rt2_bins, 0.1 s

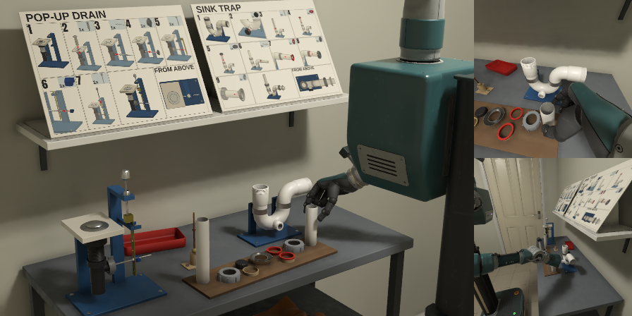R 508 -231 99, 10 58 -81, 99 -17 0, 30, tips 15 15 124, 15 78 125, 6 44 74, -10 40 66, -21 39 60. Base. Camera -657 998 757, 74 -61 -29, -64 -77 0

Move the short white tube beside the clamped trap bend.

0 128 128 128 128 128 128 174 128 128 128 128 128 128 128 128 128 128 128 128 128 128 128 128 128 128
